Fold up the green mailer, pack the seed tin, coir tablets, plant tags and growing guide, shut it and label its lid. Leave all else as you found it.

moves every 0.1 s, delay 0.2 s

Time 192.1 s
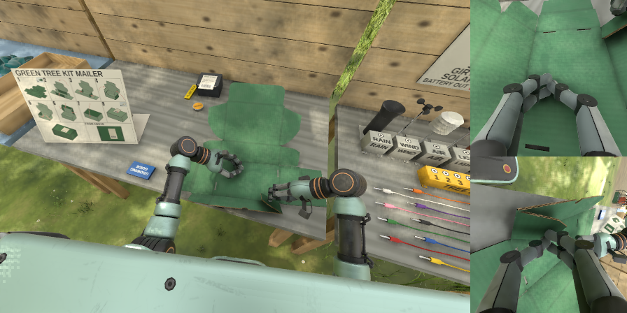C556 R530649307433572516428431510000t500494644i512503646m488503646e561630223 L503659340577564503490517402000t500506645i512497646m488497644e446628261 E507556

hold
Ri500499500
hold
hold
hold
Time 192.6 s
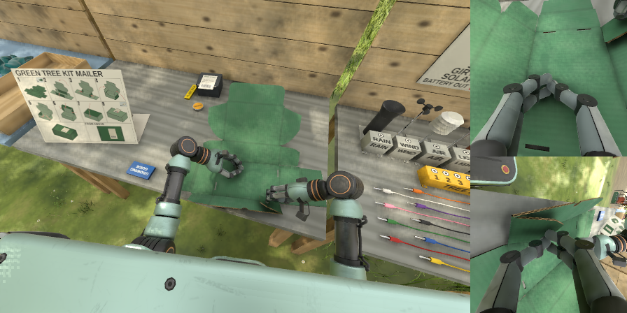C556 R528650306432572516429431510000t500494644i512503646m488503646e558630222 L503659340577564503490517402000t500506645i512497646m488497644e446628261 E507556

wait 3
R503499502
R509497503500500499500
R526492507500500496500
R544485510499500493500
R556479507499500491500
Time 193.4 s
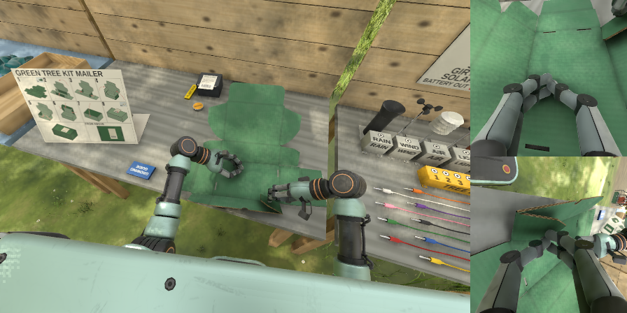C556 R531649307433572516428431510000t500494644i512503646m488503646e561630222 L503659340577563503490517402000t500506645i512497646m488497644e446628261 E507556

R556478501499500491500
R536485498499500494500
R513494499
hold
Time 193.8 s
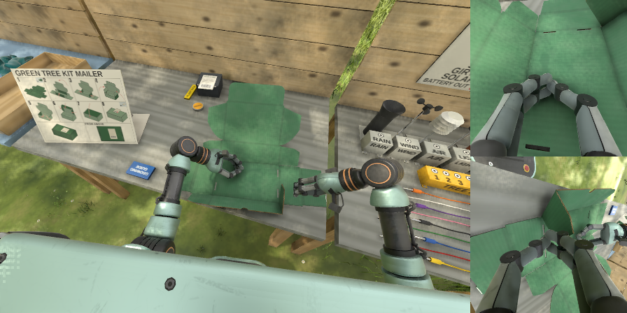C556 R553641308442580515420441511000t500494644i512503646m488503646e588623226 L502659340577564503489517402000t500506645i512497646m488498644e446628261 E507556

hold
hold
hold
R510510523505495501500
R521519545511489503500
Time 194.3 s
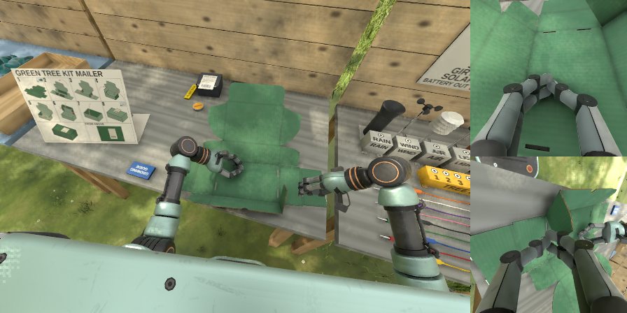C556 R554641308443581515420441511000t500494644i512503646m488503646e594621226 L503659340577564503490517402000t500506645i512497646m488498644e446628261 E507556

R527522558515485504500
R527522558517484504500
R524520554519485503500
R521519551520486503500
